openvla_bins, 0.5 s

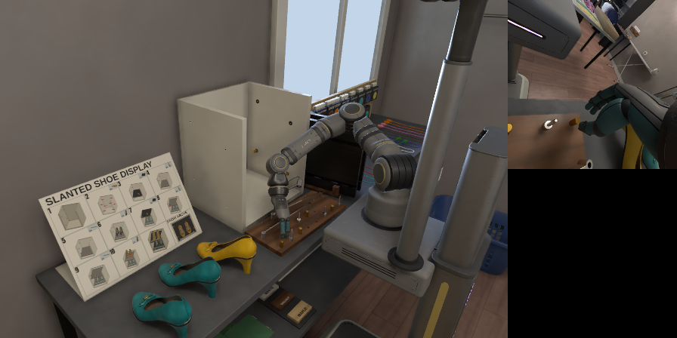R 92 201 1148, -1 89 45, 6 45 -89, 22, tips 12 22 105, 20 57 106, 6 57 105. Base. Camera 773, 2 -89 -45

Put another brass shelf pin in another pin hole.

127 148 138 128 128 128 72 128 128 128 128 128 128 128 128 128 128 128 128
